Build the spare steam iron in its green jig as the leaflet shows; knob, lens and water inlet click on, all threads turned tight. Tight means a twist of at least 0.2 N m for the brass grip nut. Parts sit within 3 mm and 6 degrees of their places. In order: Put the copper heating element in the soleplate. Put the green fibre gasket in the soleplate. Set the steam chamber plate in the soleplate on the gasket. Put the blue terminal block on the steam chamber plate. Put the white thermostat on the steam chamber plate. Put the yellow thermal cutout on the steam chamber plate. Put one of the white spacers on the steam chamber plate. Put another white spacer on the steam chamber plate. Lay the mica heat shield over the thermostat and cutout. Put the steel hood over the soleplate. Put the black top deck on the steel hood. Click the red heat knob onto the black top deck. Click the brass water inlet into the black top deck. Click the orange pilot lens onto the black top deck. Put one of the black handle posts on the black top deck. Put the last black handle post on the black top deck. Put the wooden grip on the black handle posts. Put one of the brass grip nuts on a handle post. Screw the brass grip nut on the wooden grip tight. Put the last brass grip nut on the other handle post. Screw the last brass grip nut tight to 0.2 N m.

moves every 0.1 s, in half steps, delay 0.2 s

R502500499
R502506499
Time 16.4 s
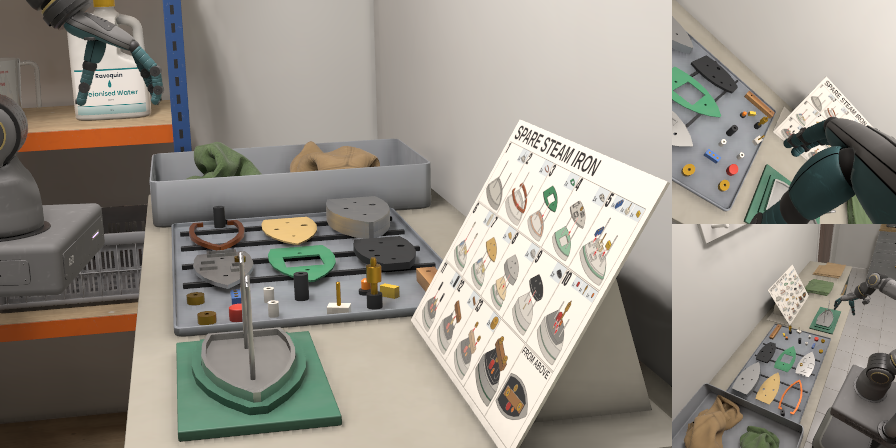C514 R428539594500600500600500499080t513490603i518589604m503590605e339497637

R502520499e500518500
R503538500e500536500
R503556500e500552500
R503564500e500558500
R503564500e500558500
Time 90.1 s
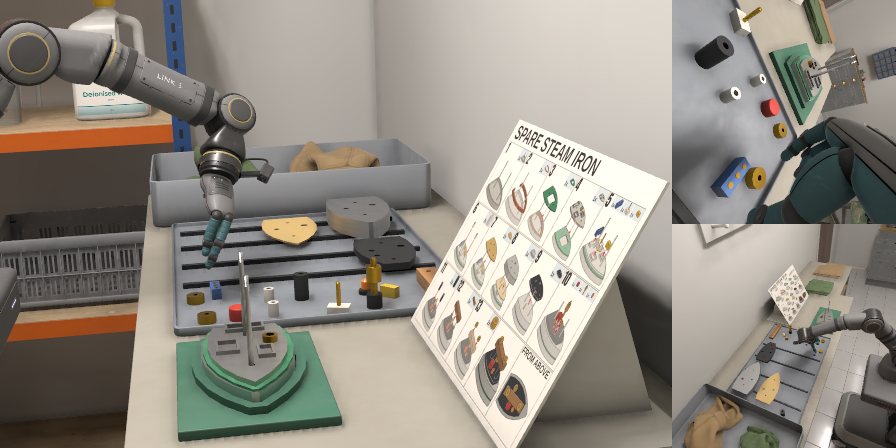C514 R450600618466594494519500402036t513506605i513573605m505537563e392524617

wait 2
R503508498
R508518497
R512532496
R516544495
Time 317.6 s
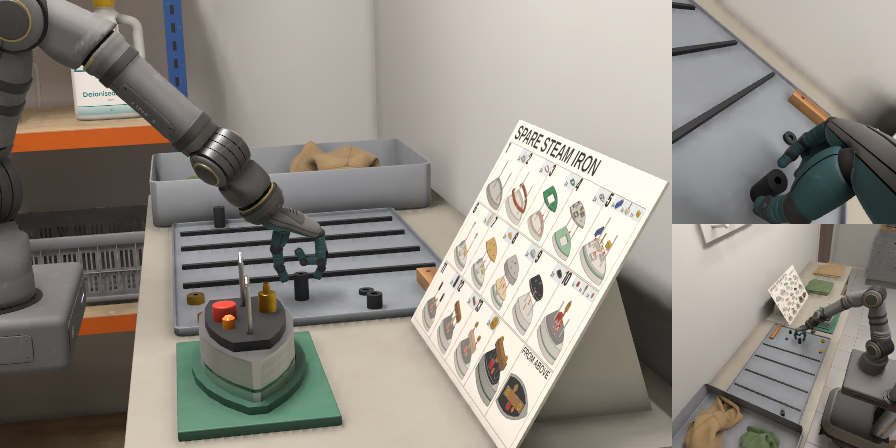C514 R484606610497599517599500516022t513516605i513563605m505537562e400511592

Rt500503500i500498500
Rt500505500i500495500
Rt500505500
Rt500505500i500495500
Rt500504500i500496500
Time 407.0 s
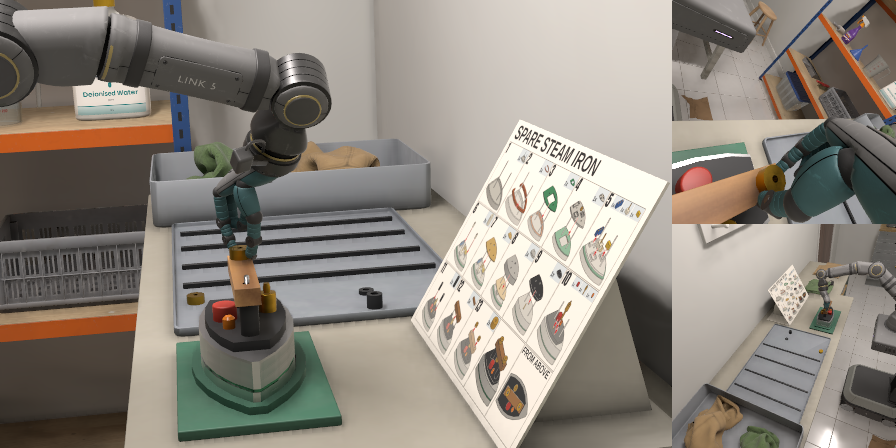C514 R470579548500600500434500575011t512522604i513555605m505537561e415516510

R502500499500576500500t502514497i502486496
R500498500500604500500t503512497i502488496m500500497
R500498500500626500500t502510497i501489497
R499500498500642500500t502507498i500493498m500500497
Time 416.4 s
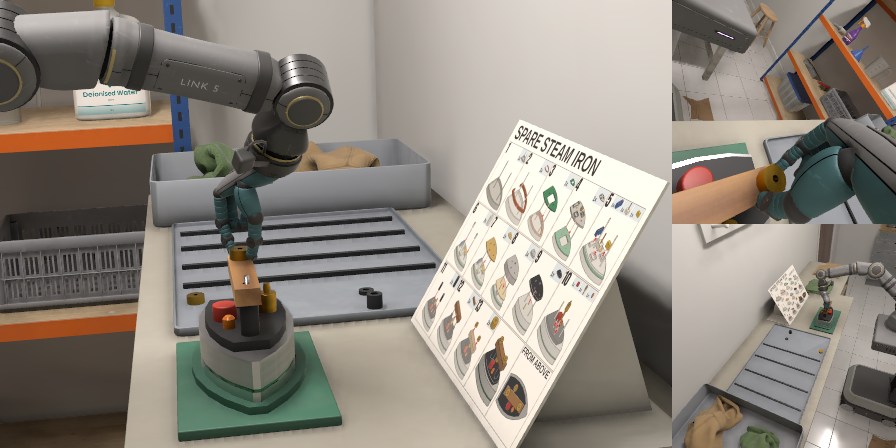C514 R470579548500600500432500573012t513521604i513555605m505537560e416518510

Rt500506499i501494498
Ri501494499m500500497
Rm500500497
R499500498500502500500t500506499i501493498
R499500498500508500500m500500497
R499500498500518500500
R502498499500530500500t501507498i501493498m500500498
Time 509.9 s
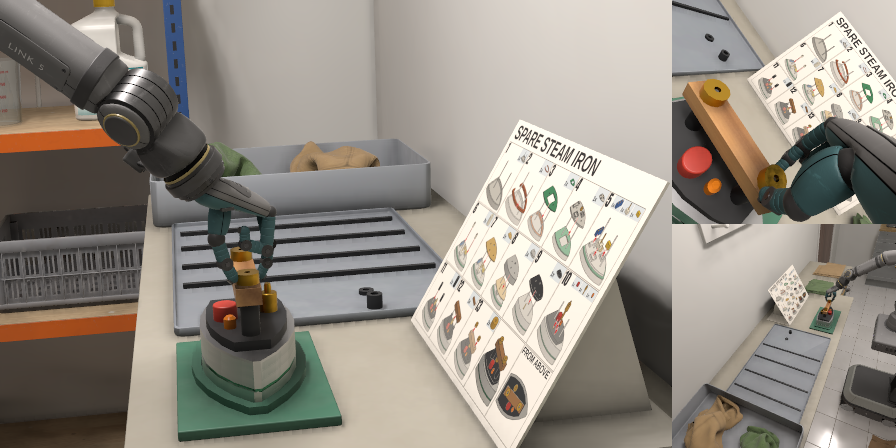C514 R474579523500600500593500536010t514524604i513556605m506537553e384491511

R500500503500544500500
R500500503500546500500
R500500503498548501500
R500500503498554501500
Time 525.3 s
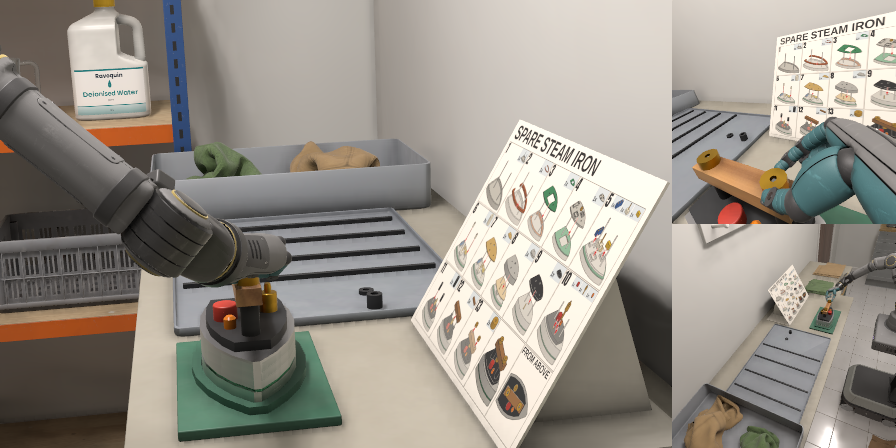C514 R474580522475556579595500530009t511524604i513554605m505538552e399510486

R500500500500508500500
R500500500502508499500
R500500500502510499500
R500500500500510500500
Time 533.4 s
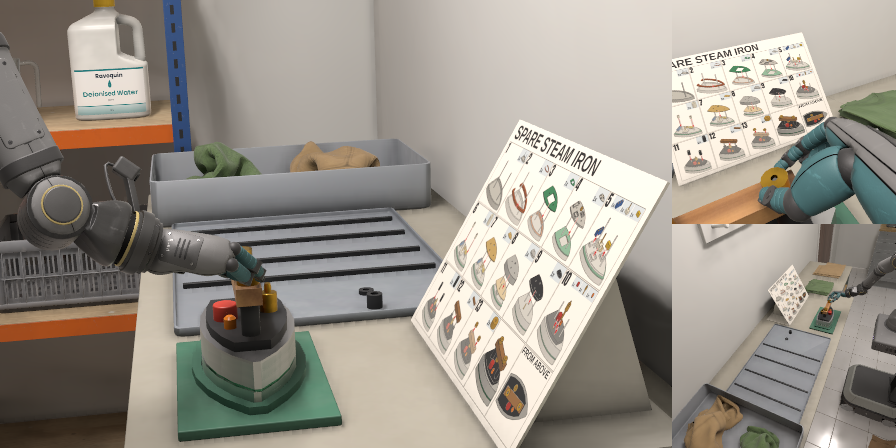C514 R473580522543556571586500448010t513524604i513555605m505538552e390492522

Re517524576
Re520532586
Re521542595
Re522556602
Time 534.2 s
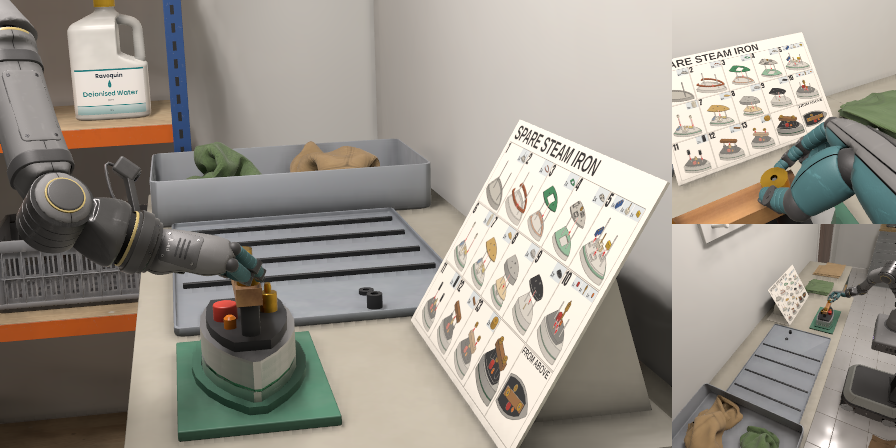C514 R473580523543556571586500448010t513524604i513555605m505538552e396505550

R499500498500518500500
R500500500500520500500
R500500500500524500500
R500500500501524502500
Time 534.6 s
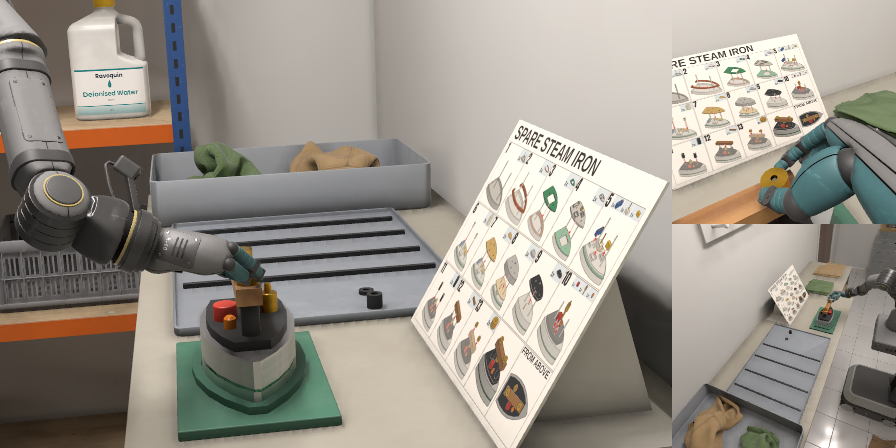C514 R473580523546556568583500444010t513524604i513555605m505538552e395507554

R498500501501526502500
R498500501500522500500
R499500498500520500500
R499500498500516500500
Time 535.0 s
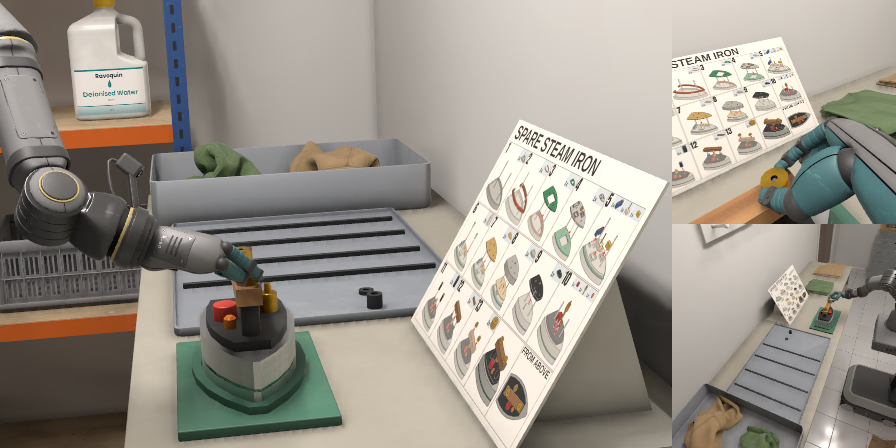C514 R473580523555556562575500434010t513524604i513555605m505538552e390506558

hold
R500500500500508500500
hold
hold
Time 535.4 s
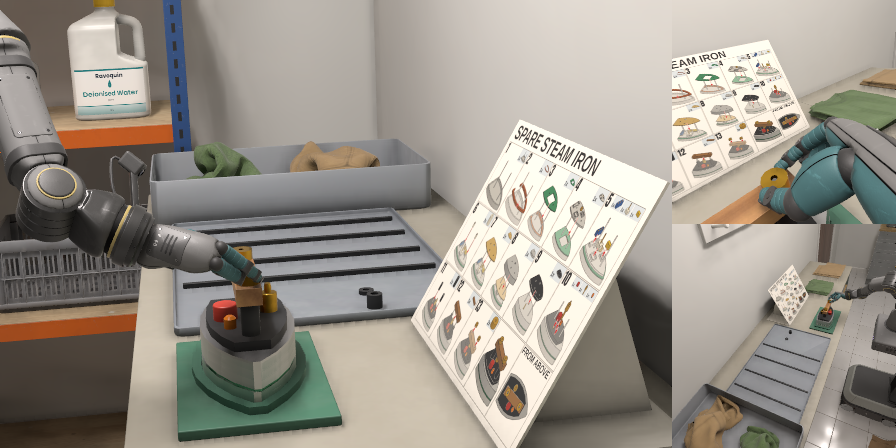C514 R473580523559556558570500429010t513524604i513555605m505538552e388506559

hold
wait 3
R500500497501506502500
R499500498501512502500
R500500500500516500500
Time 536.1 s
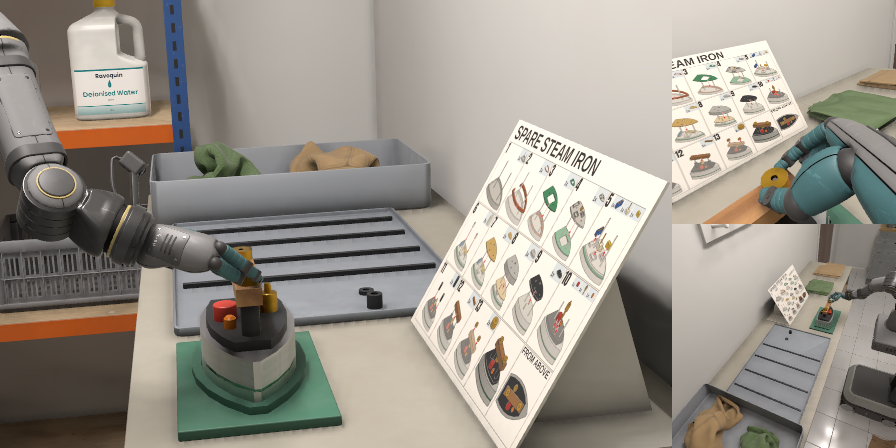C514 R473580523560556557569500428010t513524604i513555605m505538552e387506559

R500500500500520500500
R499502498500522500500t506527488i506470485e475514530
R493502501501522502500t495522489i505473486e471526541
R492504506501522502500t494508497i504480490e466546560
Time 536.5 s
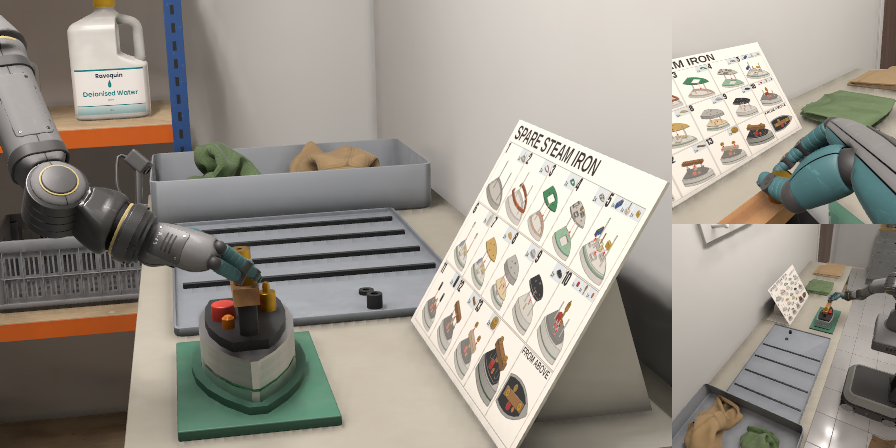C514 R474580522565556551562500421000t523544597i514544602m505538552e384506562

R492502509500522500500e462564571
R495500509500520500500t494507497i504479489e461564567
R496500508499514498500
R496500508498508501500
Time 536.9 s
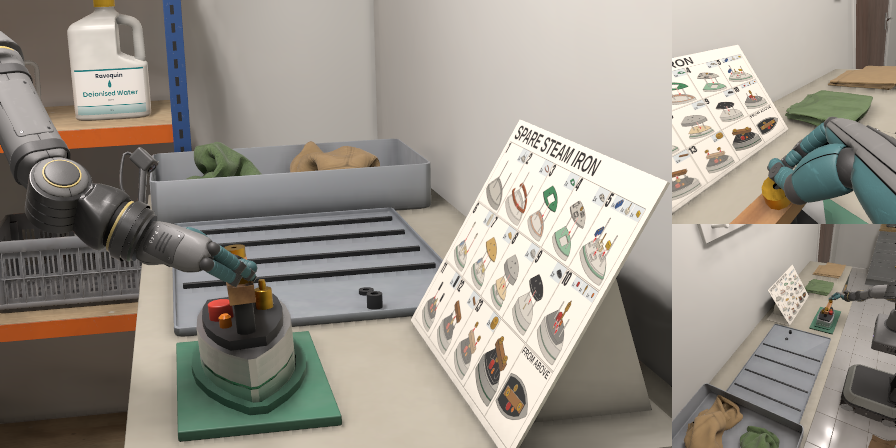C514 R473580522571556543552501415000t522547597i514544603m505538552e380514571

Rt495508496i505477487
hold
Rt495508495i505476487
Rt494509495
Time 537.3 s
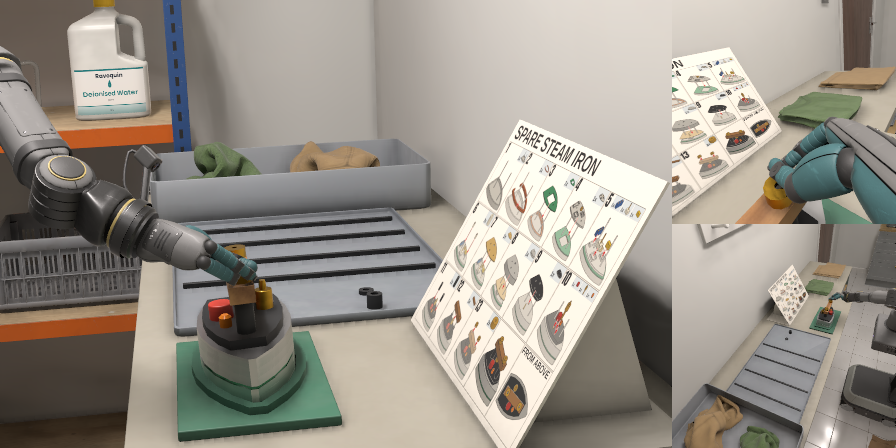C514 R474580522572556540549500413000t522547597i514544603m505538552e378517574

R498498501500500500500i505476486
Ri505475486
hold
Rt494510494
Rt495510493
R498500504t494505496i503481490m500500499
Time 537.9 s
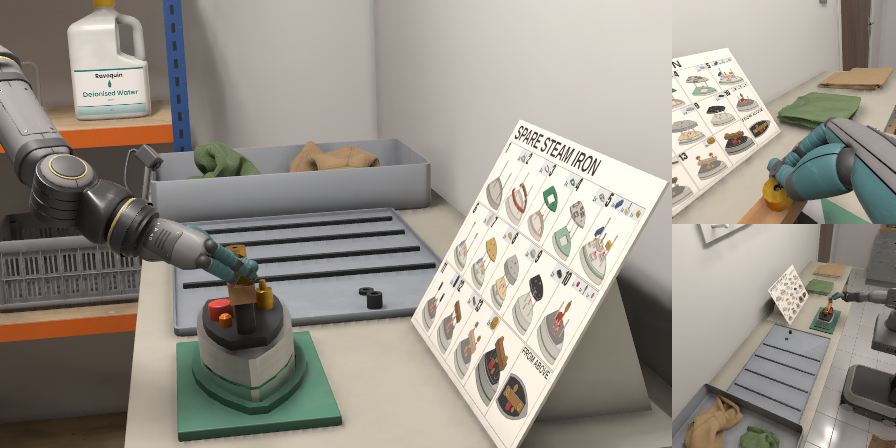C514 R474579522573556540548501412000t522547598i514543604m505538552e378517574

R500500503t494498500i502488496m500501498
Rt493491503i500495500e501512507
R501500502t492487504i498500501m500500499
R502500499t493489503m500499503e501522512
R503500498t495498501i501488496m500498505e503522510
R506502498t497511495i504477489e504524512
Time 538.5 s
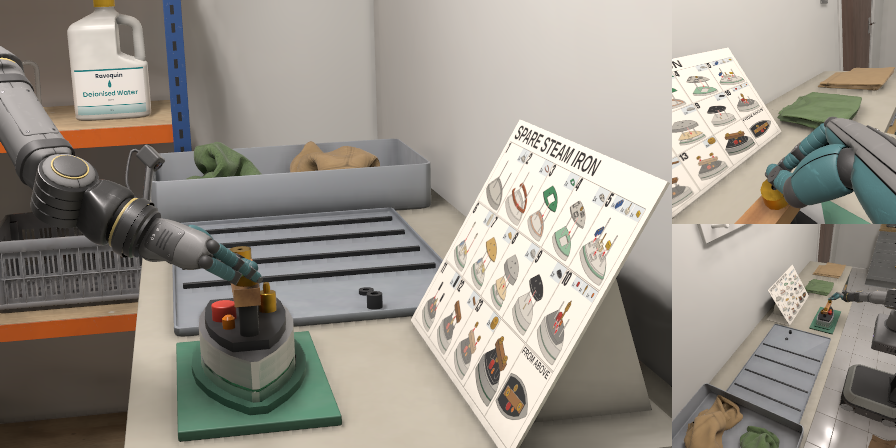C514 R474579522572556540548500412000t520541599i513548607m505539551e378518574

R508502497t499520490i506471482m500500501e506522511
R506502498t498519490e506520508
R506502498i505476484m500500498
R504500499t492492504i499504501m500499508
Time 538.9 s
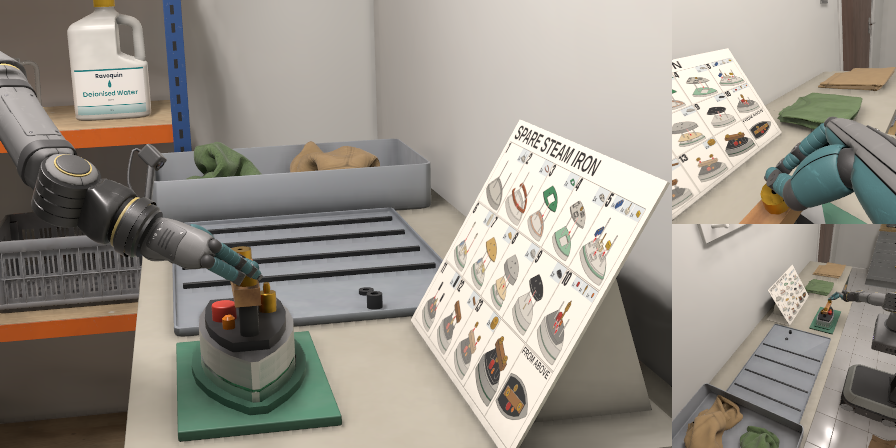C514 R475579521572556540548500412000t520540600i514543605m505537555e379521576

R503496498t491494505
R502492499t492495504
R502490499t494497503
R500486500t496504498i502488496m500500499
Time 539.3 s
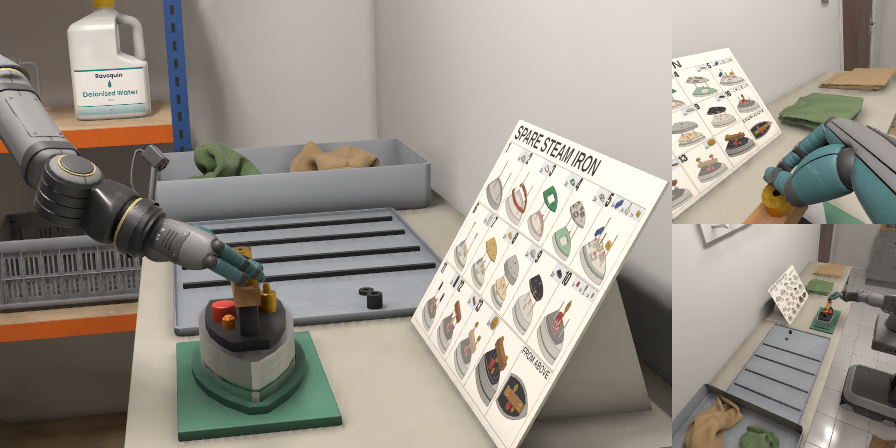C514 R476579521572556540548500412000t518539603i513547606m505536561e379522576

R500482500t499516491i505477489m500500497
R502480499i504478490
R502482499t498508496i502488495m500500497
R502484499t496498500i500497499m500500497
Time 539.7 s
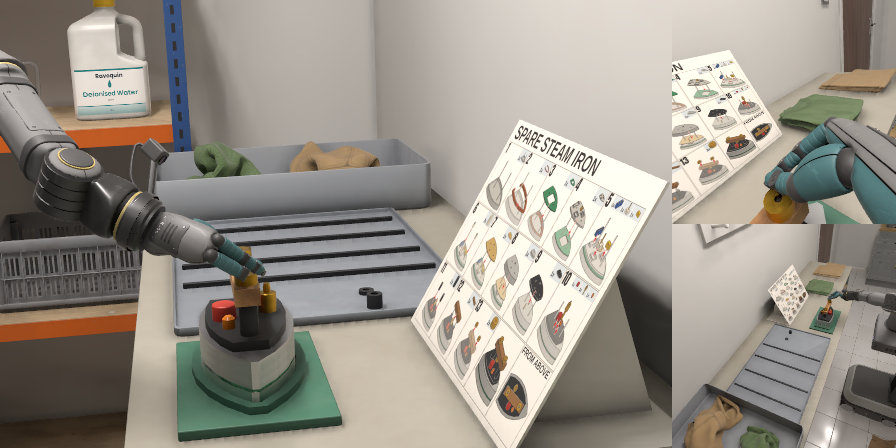C514 R476577521572556540548500412000t517539603i514545605m505537560e378520575

Rt496497500i500497500
Rm500500497
Rm500500498
Rm500501500
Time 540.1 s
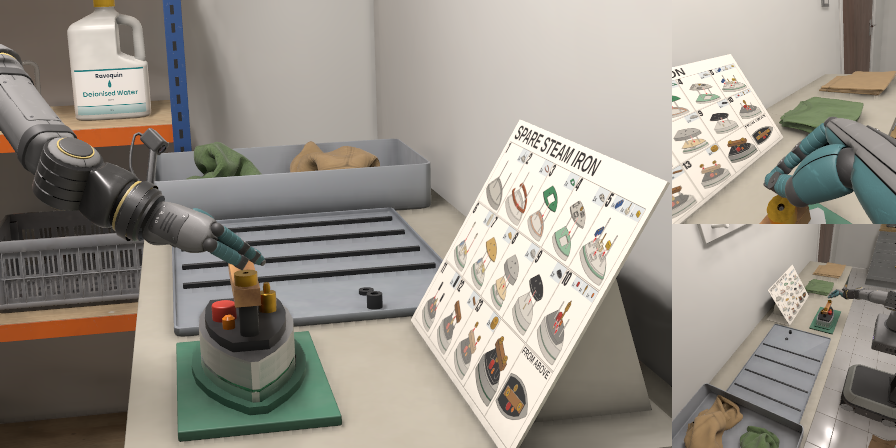C514 R476575521572556540548500412000t515536603i514546606m505537557e377518575

Rm500500501
hold
R500500497500496500500t499499500i500501500m500500501
R499500498500488500500t499490501i499509501m500500503
R497498500500478500500t499483501i499517501m500500505
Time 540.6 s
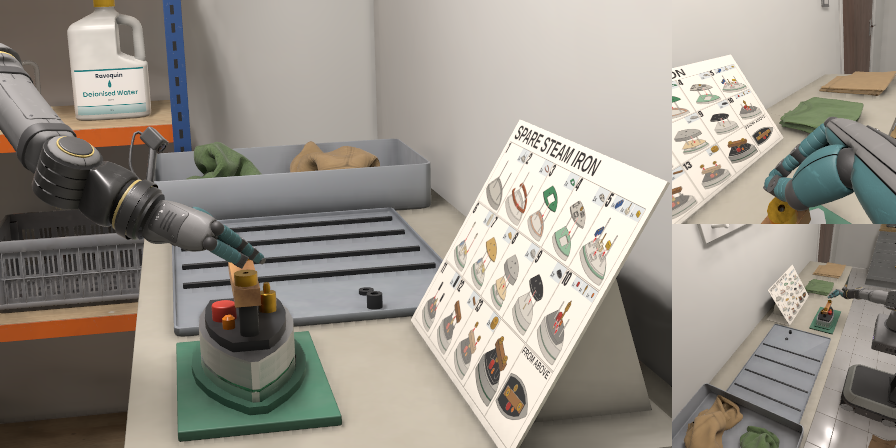C514 R476574521572556540549500413000t514534603i514544606m505537557e377518575

R494498499500468500500t499484500i499518500m500500505
R493498501500460500500i499513499
R493498501502456499500
R493496501502452499500t500499500
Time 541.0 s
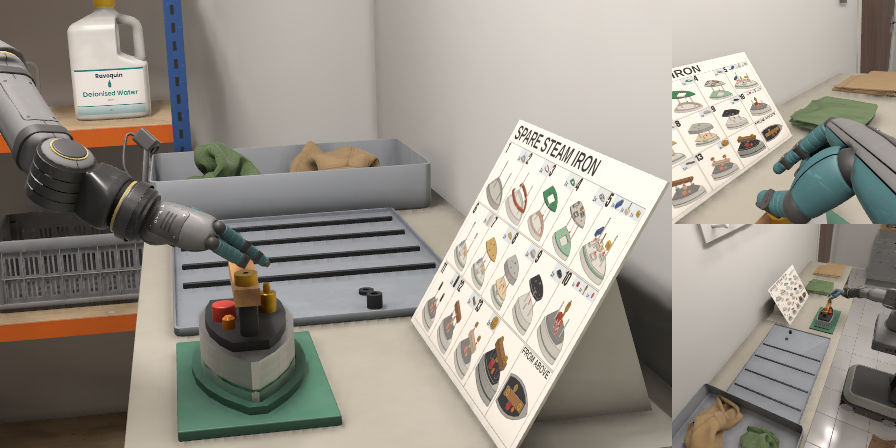C514 R475574522566556550561500421017t513518604i513559607m505537562e382518573

R496496501502450499500
R499498498500450500500
R503498498500450500500
R506498495500450500500
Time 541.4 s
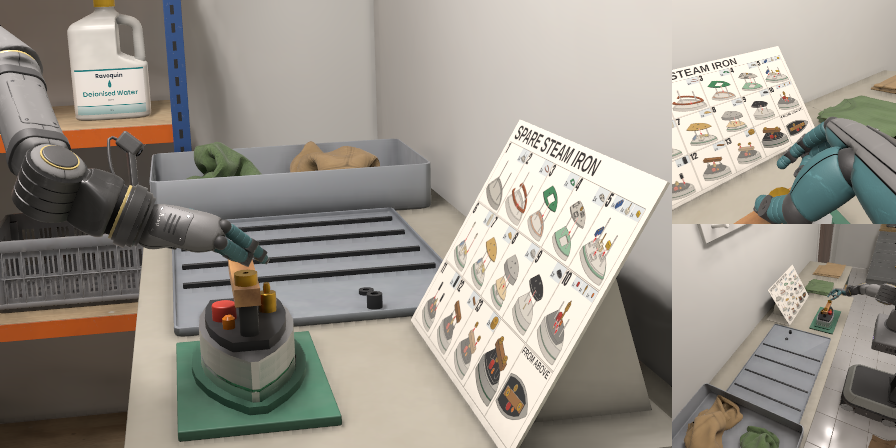C514 R473574522550556566579500439020t513517604i512562606m505537563e392517567

R506498495500450500500
R506500495500450500500
R506500495500450500500
R506500495500450500500e559526446
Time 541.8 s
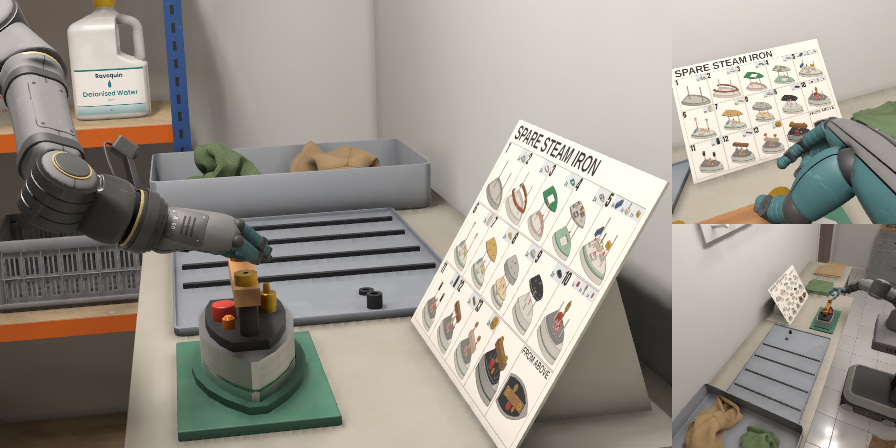C514 R474574522531556577593500463020t513517604i512562606m505537563e403518558

R505502496501450502500
R506502498501450502500
R506502498501450502500e539510436
R507502499502450499500e532502431
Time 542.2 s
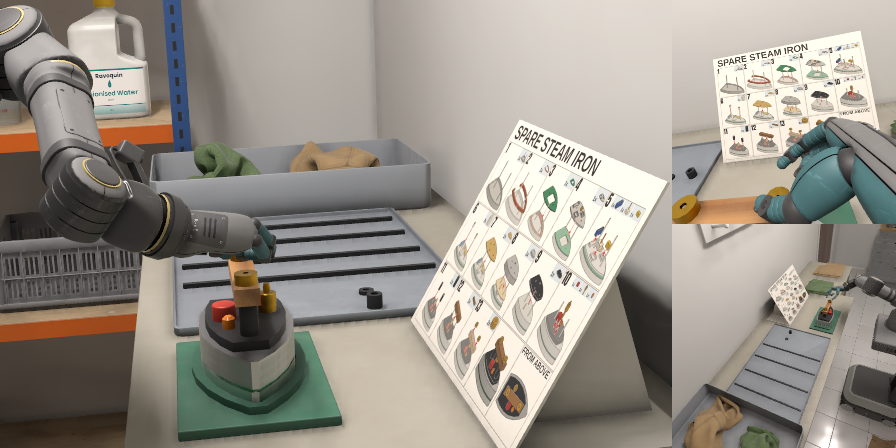C514 R474574522509556582599500489020t513517604i512562606m505537563e411521550

R507502499502450499500e527496431
R507502499502452499500e525500432
R507504499500452500500e524506433
R506506498500452500500e522510437
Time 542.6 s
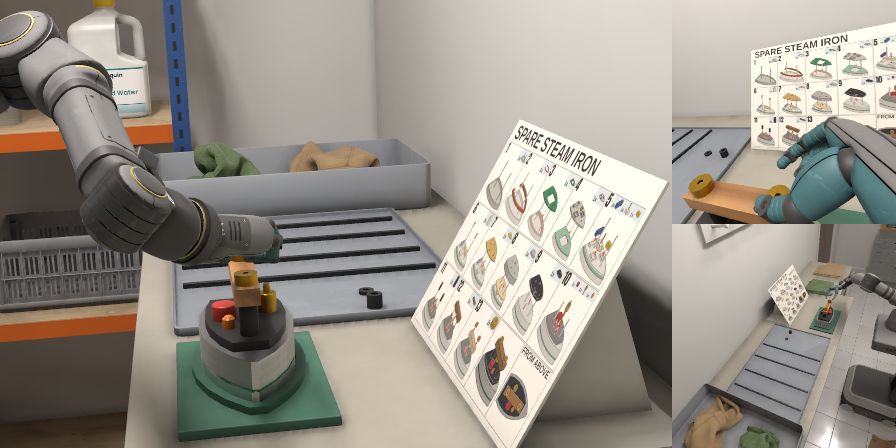C514 R474575522486556582599500517020t513517604i512562606m505537563e416522539

R504506499500454500500e519512440
R504504499500460500500
R503502500500468500500e511510459
R503500500500480500500
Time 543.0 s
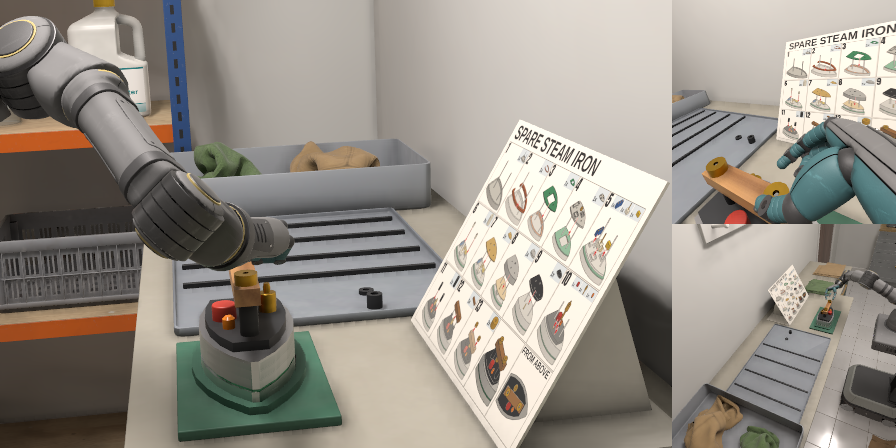C514 R474576522466556576591500541020t513517604i512562606m505537563e420524529

hold
R500500500500496500500
R500500500
hold
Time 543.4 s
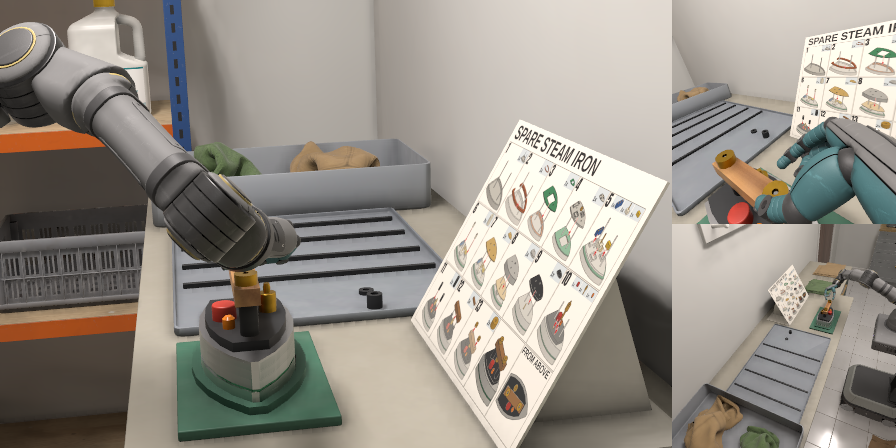C514 R474576522459556572587500549020t513517604i512562606m505537563e420524526

hold
R500504500
R500506500e498496494
R500510500e497494490
R499512498e497492487
R499514498e499494488
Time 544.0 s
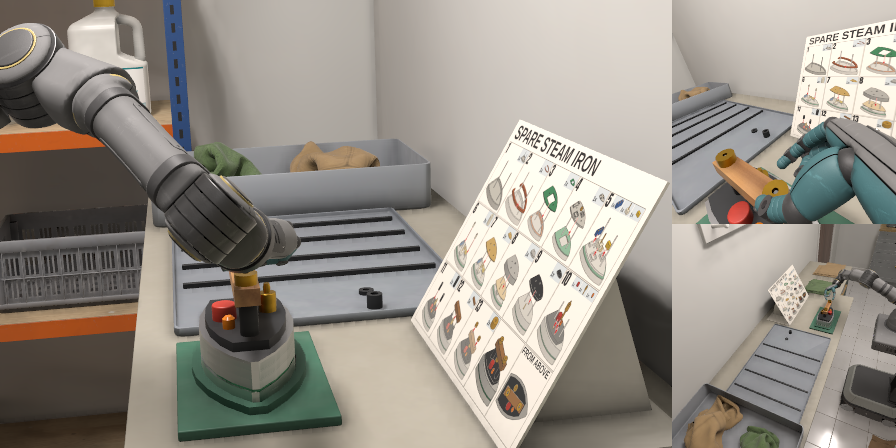C514 R474577522459556572587500549020t513517604i512562606m505537563e420524525

R499516498e499496488
R499514498e499496488
R500510500e497494490
R500506500
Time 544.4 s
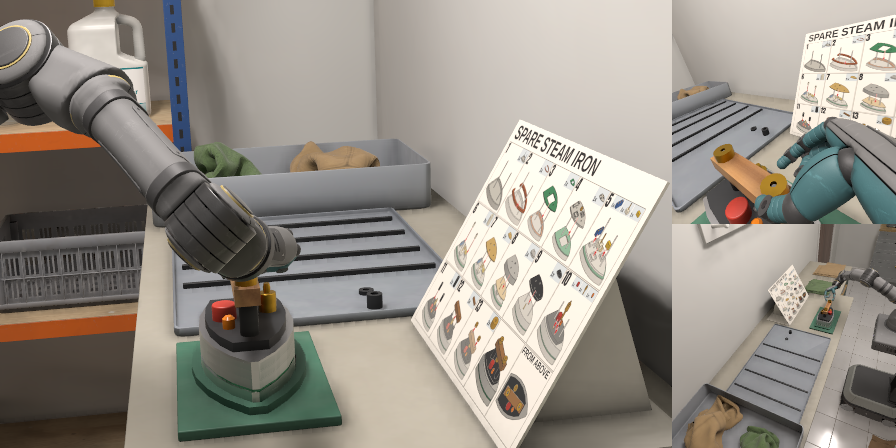C514 R474579522459556572587500549020t513517604i512562606m505537563e420524523

hold
hold
hold
Rt500502501i500495500
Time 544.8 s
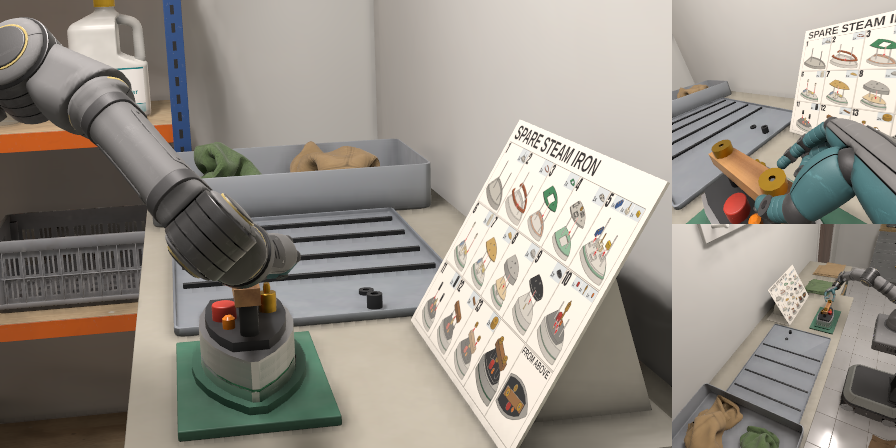C514 R474580522459556572587500549020t513517604i512562606m505537563e420523522

R499498498499500498500t500504501i500493500e496492495
Rt499505501i500493500
Rt499505500i500492500
Rt500506500i500497500
R500500500t500506499i501491498
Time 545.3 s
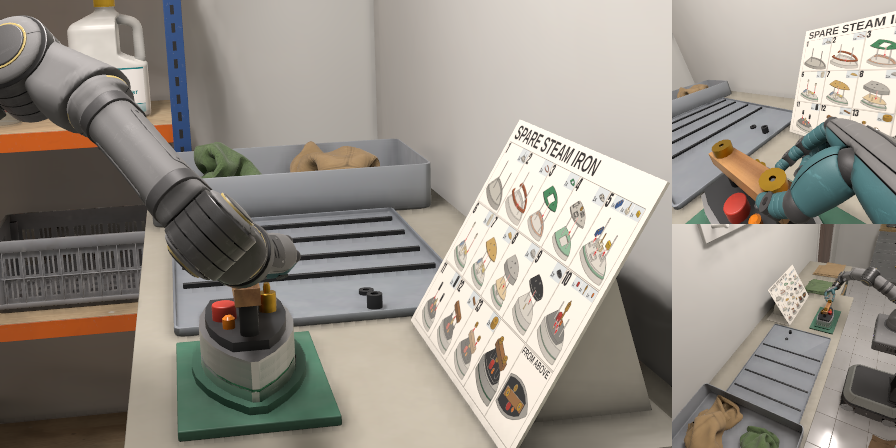C514 R474580522459556572587500549014t513520605i512557606m505537563e420522522

R498500501500502500500t502517494i504480492m500500498
R498500501500506500500t503527489i506470486m500500497e495488497
R497500500500510500500t503531487i506468484
R496498498500512500500m500500497
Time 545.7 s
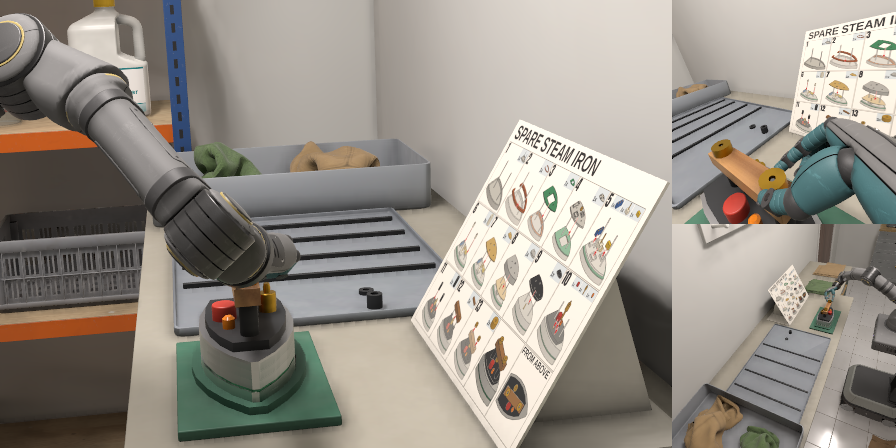C514 R474580522460556572587500549011t513522605i513554606m505537561e420522522

R496498498500516500500
R496498498500518500500m500500497
R496498498500522500500t503529487
R496500498500522500500
